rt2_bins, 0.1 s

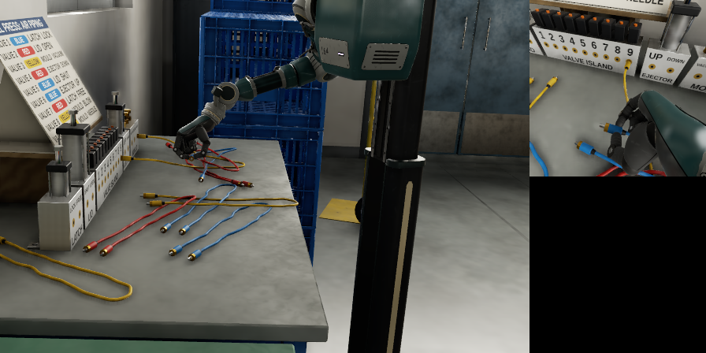R 316 -378 44, 10 52 -85, 93 -35 -10, 2, tips 17 33 107, 19 57 108, 7 45 62, -10 42 56, -22 41 51. Base. Camera 758 1225 492, -37 -89 -28, -93 37 5

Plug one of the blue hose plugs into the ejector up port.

0 136 125 130 129 128 103 255 128 130 127 129 126 126 128 128 128 128 128 128 128 128 128 128 128 128
